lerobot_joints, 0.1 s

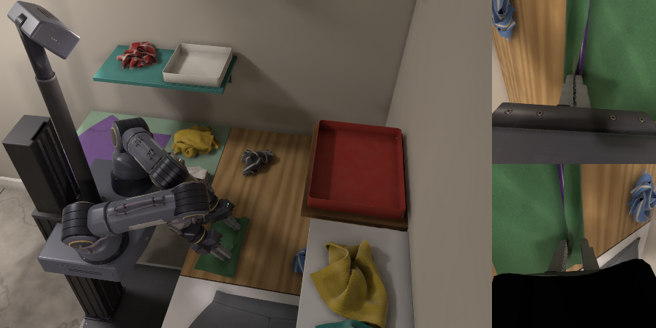R joints -15 77 11 119 -141 65 66, 426 -20 784, 66 0 -75, 75 -4 66, 21. L joints -49 91 -43 125 -2 -54 -44, 441 120 776, 66 -7 -74, -74 5 -67, 2. Torso joints 569. Base. Camera 681 -927 2154, -13 70 -70, 99 16 -2
{"right_j1.pos": -15.1, "right_j2.pos": 77.3, "right_j3.pos": 11.2, "right_j4.pos": 119.3, "right_j5.pos": -140.8, "right_j6.pos": 64.8, "right_j7.pos": 65.5, "right_grip.pos": 19, "left_j1.pos": -48.7, "left_j2.pos": 91.4, "left_j3.pos": -43.2, "left_j4.pos": 125.5, "left_j5.pos": -2.5, "left_j6.pos": -54.1, "left_j7.pos": -43.7, "left_grip.pos": 2, "t1.pos": 568.9, "forward.pos": 0.0, "left.pos": 0.0, "turn_left.pos": 0.0}

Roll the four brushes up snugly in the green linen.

{"right_j1.pos": -15.4, "right_j2.pos": 76.4, "right_j3.pos": 12.0, "right_j4.pos": 120.8, "right_j5.pos": -139.8, "right_j6.pos": 65.0, "right_j7.pos": 65.7, "right_grip.pos": 23, "left_j1.pos": -48.7, "left_j2.pos": 91.5, "left_j3.pos": -43.2, "left_j4.pos": 125.5, "left_j5.pos": -2.5, "left_j6.pos": -54.1, "left_j7.pos": -43.7, "left_grip.pos": 3, "t1.pos": 568.8, "forward.pos": 0.0, "left.pos": 0.0, "turn_left.pos": 0.0}
